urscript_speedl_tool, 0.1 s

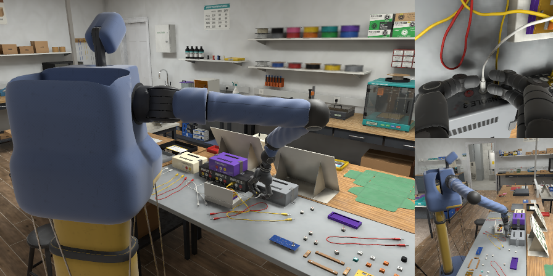R 276 852 1642, -12 96 24, -67 -26 69, 15, tips 0 -19 159, 15 18 160, -15 18 160. Base. Camera 890, 0 30 95, 100 1 0

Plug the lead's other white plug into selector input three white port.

speedl(in_tool([0.117, 0.015, -0.097, 0.58, 0.16, -0.01]), a=5)
rq_move(231)
set_thumb([0.000, 0.000, 0.000])
set_index([0.000, 0.000, 0.000])
set_middle([0.000, 0.000, 0.000])
set_base([0.000, 0.000, 0.00])
